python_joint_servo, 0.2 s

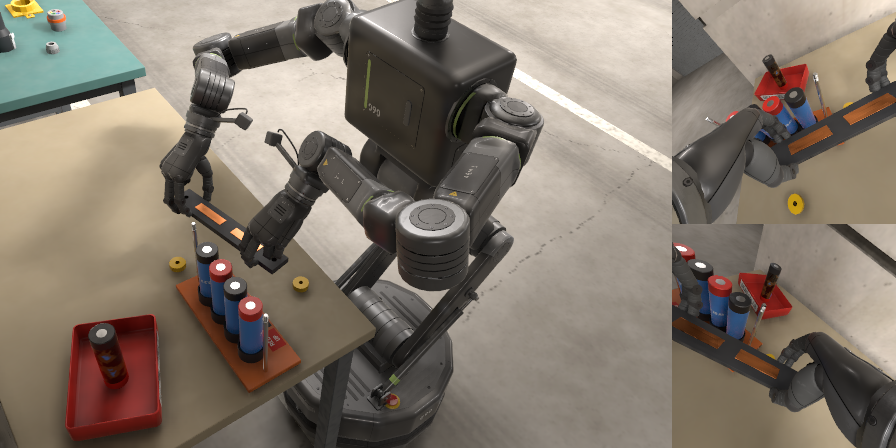R joints 48 52 -48 127 48 -77 52, 433 -155 125, -4 17 -98, 98 21 0, 39, tips 15 19 124, 23 72 125, 7 73 125, -9 40 58, -21 40 53. L joints 96 25 -105 128 47 -88 124, 394 24 125, 4 -17 -98, -98 -21 0, 39, tips 15 -19 124, 23 -73 126, 6 -73 125, -10 -41 59, -21 -41 53. Torso joints 272. Base. Camera 805 651 925, -49 -52 -69, -78 62 9
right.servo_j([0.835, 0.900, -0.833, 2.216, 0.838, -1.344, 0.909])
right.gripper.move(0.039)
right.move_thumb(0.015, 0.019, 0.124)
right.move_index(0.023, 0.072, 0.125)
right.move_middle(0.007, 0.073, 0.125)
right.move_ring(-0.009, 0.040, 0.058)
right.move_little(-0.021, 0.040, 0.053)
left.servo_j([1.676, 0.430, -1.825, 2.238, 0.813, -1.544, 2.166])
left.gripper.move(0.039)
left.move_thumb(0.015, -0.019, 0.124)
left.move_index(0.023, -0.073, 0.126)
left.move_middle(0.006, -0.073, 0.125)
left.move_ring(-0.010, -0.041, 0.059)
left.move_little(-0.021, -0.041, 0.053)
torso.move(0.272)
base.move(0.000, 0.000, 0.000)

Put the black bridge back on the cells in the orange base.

right.servo_j([0.978, 0.772, -0.833, 2.194, 0.857, -1.525, 0.994])
right.gripper.move(0.024)
right.move_thumb(0.017, 0.041, 0.119)
right.move_index(0.022, 0.061, 0.123)
right.move_middle(0.006, 0.063, 0.123)
right.move_ring(-0.010, 0.041, 0.057)
right.move_little(-0.021, 0.041, 0.051)
left.servo_j([1.784, 0.566, -1.776, 2.243, 0.927, -1.447, 1.985])
left.gripper.move(0.024)
left.move_thumb(0.017, -0.040, 0.120)
left.move_index(0.022, -0.061, 0.123)
left.move_middle(0.006, -0.063, 0.122)
left.move_ring(-0.010, -0.041, 0.057)
left.move_little(-0.021, -0.041, 0.052)
torso.move(0.270)
